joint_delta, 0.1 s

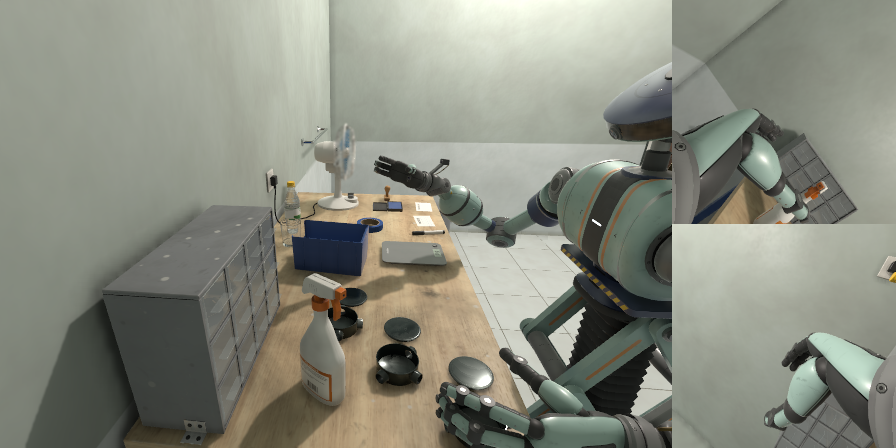R joints 12 44 8 122 -92 18 -115, 547 -272 368, 31 89 34, 90 -39 20, 71, tips 15 5 125, 21 91 126, 4 92 125, -12 92 122. L joints -27 43 45 132 76 -28 75, 465 403 272, 66 -75 2, -75 -66 -6, 96, tips 15 12 123, 21 -106 124, 4 -106 125, -13 -107 122. Torso joints 412. Camera 599 742 603, 11 -92 -38, -99 -11 -1

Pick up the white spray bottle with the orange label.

R531480467475555505521492t500499500i500500499m500498500r500498500 L500500500500501501499500
